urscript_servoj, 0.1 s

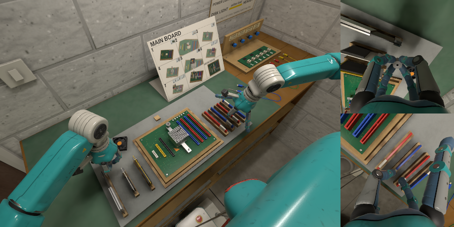R joints 49 81 -54 135 -106 72 -25, 369 -285 960, 24 14 -96, 6 -99 -13, 13, tips 0 -14 123, 95 0 110, 0 13 123, -90 0 114. L joints 65 46 -57 98 -104 100 129, 471 208 956, 0 6 -100, 38 92 6, 13, tips 0 14 122, 13 0 122, 0 -13 122, -14 0 122. Torso joints 479. Base. Camera 158 162 1521, 51 -35 -79, -58 -81 -2
servoj([0.8595, 1.4096, -0.9371, 2.3604, -1.8514, 1.2519, -0.4372]) # right
rq_move(229) # right
set_thumb([0.000, -0.014, 0.123]) # right
set_index([0.095, 0.000, 0.110]) # right
set_middle([0.000, 0.013, 0.123]) # right
set_ring([-0.090, 0.000, 0.114]) # right
servoj([1.1383, 0.7954, -0.9867, 1.7093, -1.8169, 1.7492, 2.2454]) # left
rq_move(228) # left
set_thumb([0.000, 0.014, 0.122]) # left
set_index([0.013, 0.000, 0.122]) # left
set_middle([0.000, -0.013, 0.122]) # left
set_ring([-0.014, 0.000, 0.122]) # left
set_torso([0.479])
set_base([0.000, 0.000, 0.0000])

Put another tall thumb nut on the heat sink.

set_thumb([0.000, -0.013, 0.123]) # right
set_index([0.097, 0.000, 0.108]) # right
set_ring([-0.095, 0.000, 0.110]) # right
servoj([1.2263, 0.7455, -1.0453, 1.7459, -1.7457, 1.7454, 2.3887]) # left
rq_move(255) # left
set_thumb([0.000, 0.005, 0.118]) # left
set_index([-0.002, 0.000, 0.114]) # left
set_middle([0.000, 0.002, 0.114]) # left
set_ring([0.001, 0.000, 0.114]) # left
